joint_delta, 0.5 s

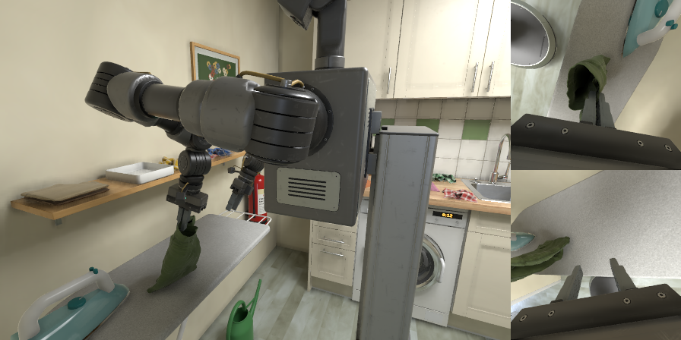R joints 89 55 -119 124 -36 -25 -37, 461 -248 1051, 33 34 -88, 11 -94 -32, 51. L joints 101 0 -116 113 -70 -13 121, 463 49 1096, 27 5 -96, 95 16 27, 4. Torso joints 939. Base. Camera -75 643 1451, 42 -88 -23, -90 -43 -1

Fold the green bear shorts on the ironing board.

R500501500500501500499500 L527528541417492594520496 B500500500
